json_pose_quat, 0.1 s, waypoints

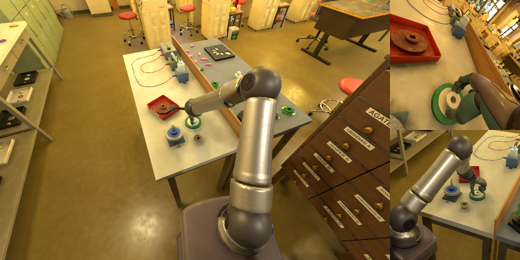R 642 70 30, 0 0 -100, 97 -24 0, 44, tips 15 18 125, 23 77 125, 6 77 126, -10 40 66, -21 39 60. Camera 17 144 733, 61 -8 -79, -13 -99 0
{"arm": {"position": [0.642, 0.070, 0.030], "rotation": [0.001, -0.788, -0.616, 0.002], "gripper": 0.044, "thumb": [0.015, 0.018, 0.125], "index": [0.023, 0.077, 0.125], "middle": [0.006, 0.077, 0.126], "ring": [-0.010, 0.040, 0.066], "little": [-0.021, 0.039, 0.060]}}

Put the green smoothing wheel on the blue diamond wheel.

{"arm": {"position": [0.642, 0.071, 0.030], "rotation": [-0.001, -0.785, -0.619, -0.001], "gripper": 0.037, "thumb": [0.015, 0.019, 0.125], "index": [0.023, 0.072, 0.125], "middle": [0.006, 0.071, 0.125]}}
